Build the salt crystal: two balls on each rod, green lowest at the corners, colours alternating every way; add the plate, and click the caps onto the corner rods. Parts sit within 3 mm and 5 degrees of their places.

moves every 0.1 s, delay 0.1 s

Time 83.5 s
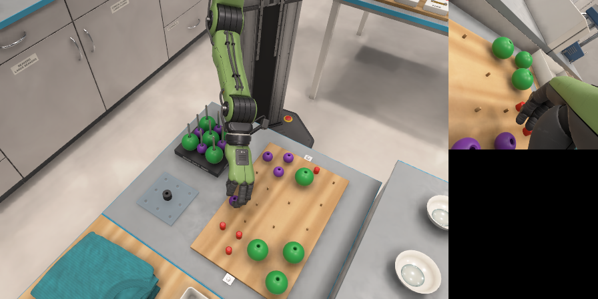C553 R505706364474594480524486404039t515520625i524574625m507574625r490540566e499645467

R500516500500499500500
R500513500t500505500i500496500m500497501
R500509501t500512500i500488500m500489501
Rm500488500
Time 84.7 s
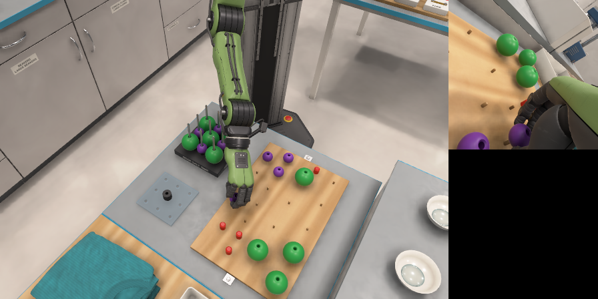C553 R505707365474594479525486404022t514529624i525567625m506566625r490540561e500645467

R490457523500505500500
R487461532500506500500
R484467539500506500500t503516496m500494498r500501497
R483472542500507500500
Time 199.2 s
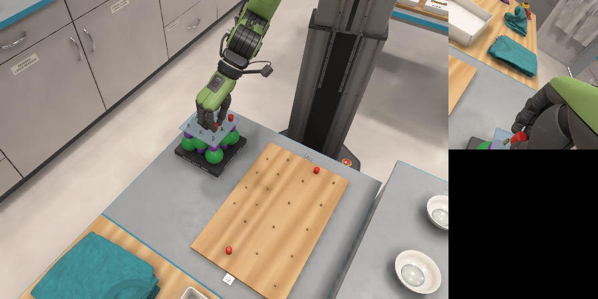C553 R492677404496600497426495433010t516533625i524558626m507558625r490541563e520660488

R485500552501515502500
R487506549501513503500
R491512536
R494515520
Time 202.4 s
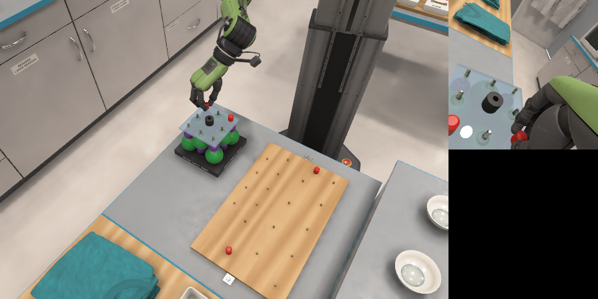C553 R485686429492600500417493445007t516535624i525556626m506557625r490543556e509649517

hold
Rt501508497i498495498m500497498
R500497500t500501500i499500500m500500501
Rt500499500i500502500m500502500
R501495500500501500500t500498500i500503500m500503500
R501488500500504500500t500497499i500503499m500504499
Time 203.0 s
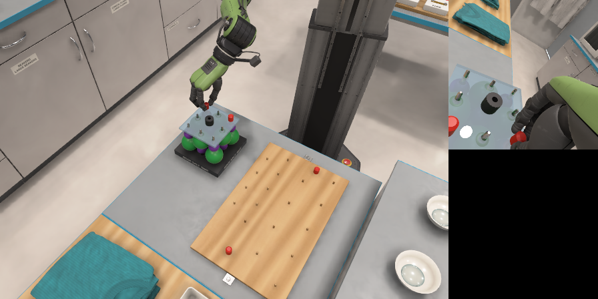C553 R485686429492600500417493445010t515533624i524558626m506558626r490543556e508649517

R501480500500507500500t500497500i500503500m500504500
R500475500500507501500t500498500i500505500m500504500r500499502
R500476500500506501500i500503500r500499505
R500485500501504501500m500501500r500499505
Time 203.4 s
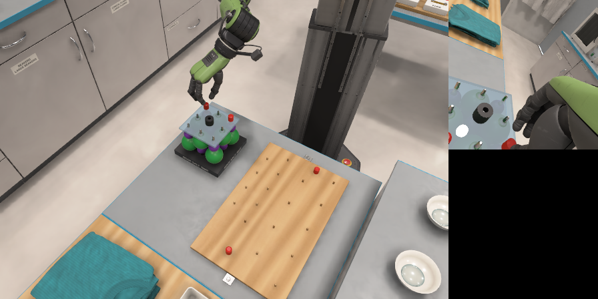C553 R485680429492600500413493451017t515530624i525561625m506562625r490543556e507649514

R500494500i499500500r500499506
Rr500499505
R500500500500500500500r500499504
B500500501
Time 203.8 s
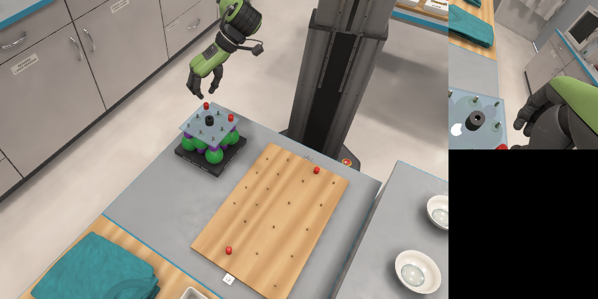C553 R485674429491600501411492455019t515530624i524564625m506564625r490541563e506649511

B500500511
Rr500500501 B500500528
R501500499 B500500546
R501500498 B500500556
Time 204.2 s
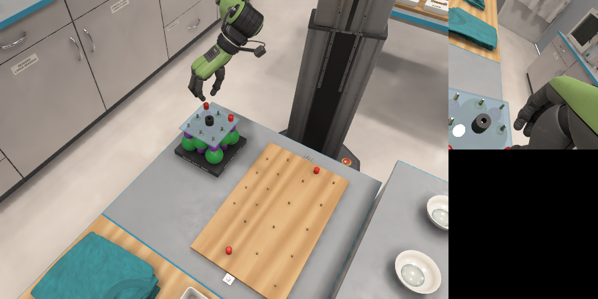C553 R488674425491600501413492452019t515530624i524564625m506564625r490540566e505649508

R501500498 B500500558
B500500550
B500500535
B500500515
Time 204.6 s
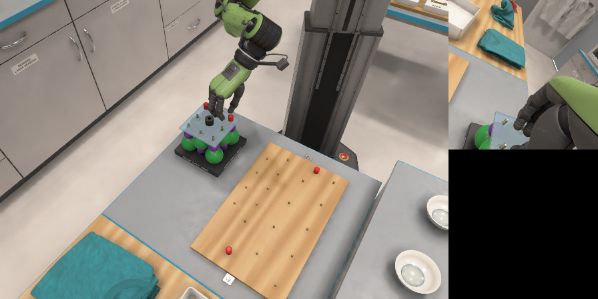C553 R499674409491600499421493440019t515530624i524564625m506564625r490540566e505650492

R499500502
hold
hold
hold
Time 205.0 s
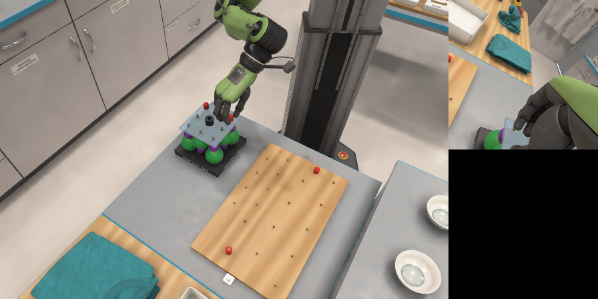C553 R503674405491600499423492436019t515530624i524564625m506564625r490540566e504649490

hold
R497503492500499500500t500498500i500502500m500502500
R493507482
R488512468499497500500m500501500
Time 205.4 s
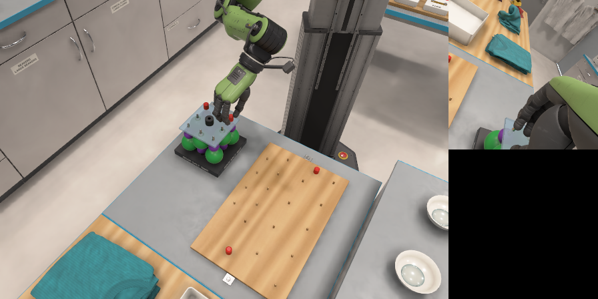C553 R502675404491600499424492436019t515530624i524564625m506564625r490540566e505650489

R484515458499496500500
R483517453499495500500
R485517452499495500500
R487516451498494500500
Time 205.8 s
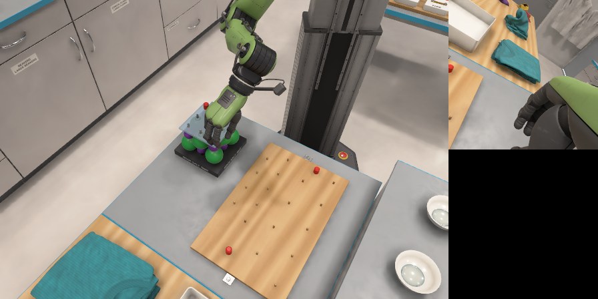C553 R496681388491600498427492432023t515528624i524566625m506565625r490540566e510653478

R489516450498493500500
R492516450498492500500
R496516450498492500500
R500516449497491500500
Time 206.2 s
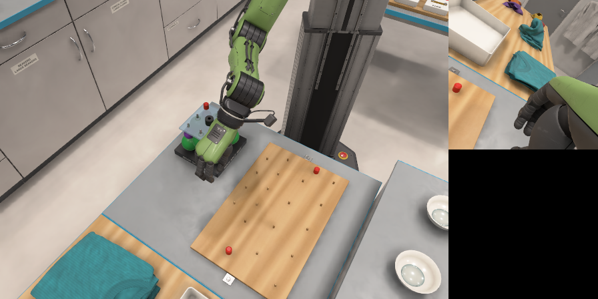C553 R492688367493600496434492425023t515528624i524566625m506565625r490540566e516654461

R504516449497490500500
R509516451497489501500
R513517453497489501500
R516521458497489501500
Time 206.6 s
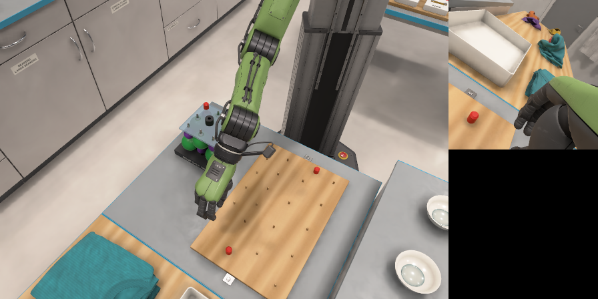C553 R493695345494600492446490417023t515528624i524566625m506565625r490540566e524651442

R517524465497490501500
R513523479498493501500
R508519491499496500500
R503512499
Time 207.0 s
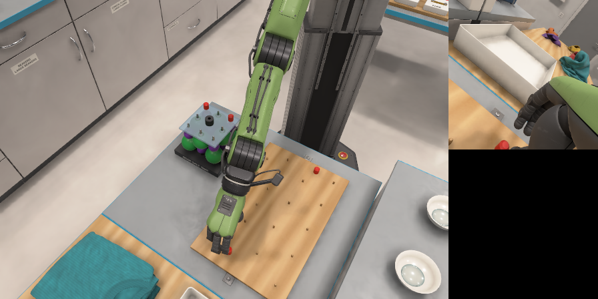C553 R500705330494599488458487410023t515528624i524566625m506565625r490540566e530643428

hold
R500500501499500500500
R500500500
hold
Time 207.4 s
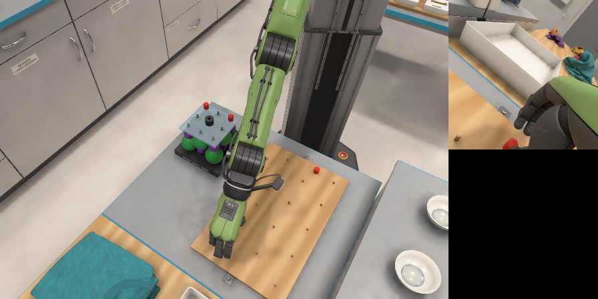C553 R501708330494599488459486410023t515528624i524566625m506565625r490540566e531642426

hold
hold
hold
R501500500
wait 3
R500505500
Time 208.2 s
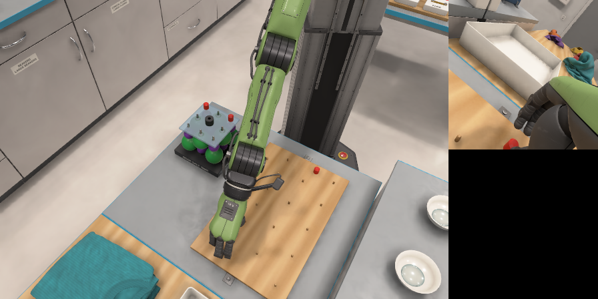C553 R501708330494599487459486410023t515528624i524566625m506565625r490540566e531642426

R500511501500499500500
R501512501
R500508500t500504500i500496500m500496500
R500504500i500495500m500495500
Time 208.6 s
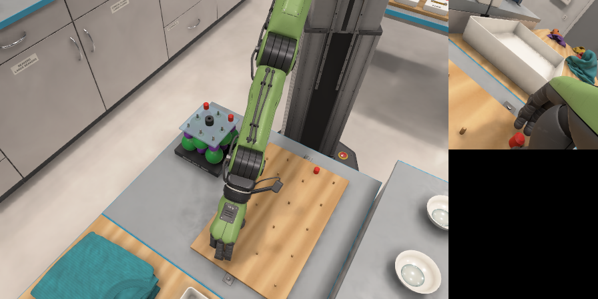C553 R501712330495599487459486410022t515528624i524566625m506565625r490540566e531641425

R500503500t500504500i500495500m500495500
Rt500503500i500494500m500495500
Rt500503500i500495500m500495500
Rt500503500i500494500m500494500
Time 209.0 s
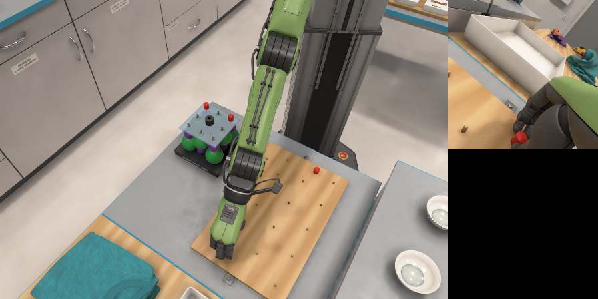C553 R501713330495599487460486410012t515532624i524559626m506559626r490540566e531639423

Rt500499500i500497500m500499500
Rt500503499i500499499m500499499r500500499
Rr500500498
Rr500500497
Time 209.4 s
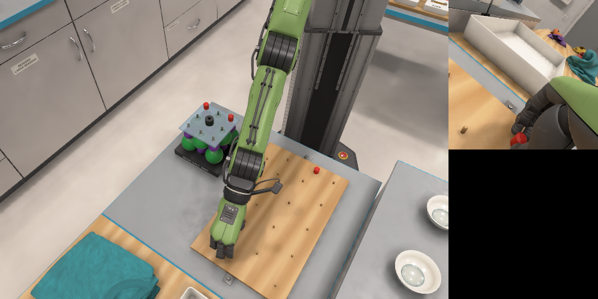C553 R501713330495599487460486410010t515532624i524557626m507557626r490540566e531639423

R500500501
R499496500
R499491501
R498481504500501500500
